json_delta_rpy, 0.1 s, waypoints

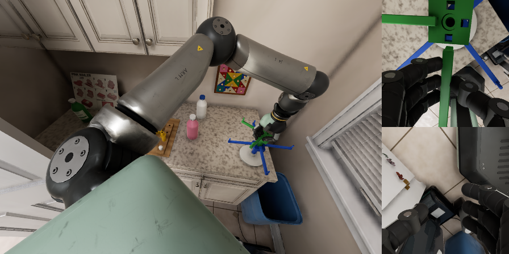R 60 -327 558, -1 0 -100, 0 100 0, 40, tips 0 -30 145, 23 28 146, 0 28 146, -23 28 146. L 614 74 1179, 10 6 -99, -14 -99 -7, 6, tips 0 13 144, 23 -11 146, 0 -11 146, -23 -10 147. Base. Head 45 48. Camera 110 54 1663, 47 47 -74, 70 -71 0

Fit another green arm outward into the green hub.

{"right": {"position": {"x": 0.0, "y": -0.1, "z": 0.0}, "rotation": {"roll": 0.1, "pitch": -0.7, "yaw": -0.2}, "thumb": {"thumb_x": 0.0, "thumb_y": 0.1, "thumb_z": 0.1}, "index": {"index_x": 0.0, "index_y": 0.3, "index_z": 0.1}, "middle": {"middle_x": 0.0, "middle_y": 0.3, "middle_z": 0.1}, "ring": {"ring_x": 0.0, "ring_y": 0.3, "ring_z": 0.1}}, "left": {"position": {"x": 0.7, "y": -0.4, "z": 0.3}, "grip": 0.00, "thumb": {"thumb_x": 0.0, "thumb_y": -24.1, "thumb_z": -13.0}, "index": {"index_x": 0.0, "index_y": 13.8, "index_z": -5.8}, "middle": {"middle_x": 0.0, "middle_y": 12.9, "middle_z": -5.8}, "ring": {"ring_x": 0.0, "ring_y": 15.1, "ring_z": -6.8}}, "base": {"forward": 0.6, "left": 0.4, "turn_left": 0.0}, "head": {"pan": -0.1, "tilt": 0.0}}
